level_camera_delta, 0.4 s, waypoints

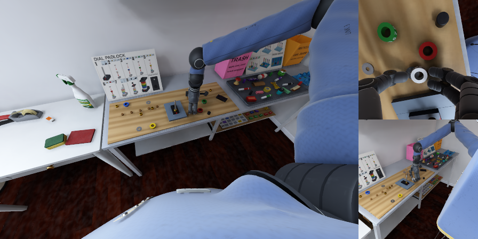R 88 616 576, 0 99 10, -7 10 -99, 42, tips 0 -33 159, 15 31 160, -15 31 160. Base. Camera 637, 0 79 61, 100 0 0

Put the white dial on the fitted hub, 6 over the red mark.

R500506500500500500498t500503500i500498500m500498500 B500500500
